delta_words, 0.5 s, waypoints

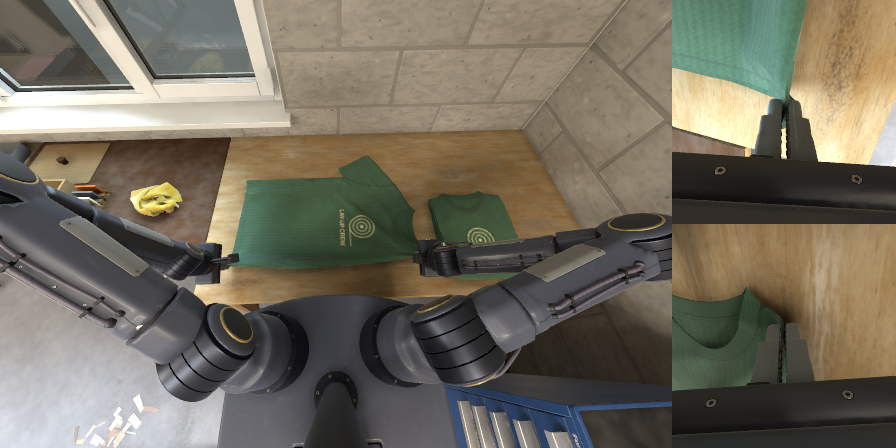R 283 792 313, -2 91 42, 3 42 -91, 4. L -354 739 260, -1 96 29, 4 29 -96, 4. Base. Head -2 61. Camera 1584, 0 87 48, 100 0 0

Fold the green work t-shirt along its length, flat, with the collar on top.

R down 3 near 2 tipaway 0 open 1 L right 2 down 40 near 38 tipnear 5 tipright 1 close 4 B500500500 E500500
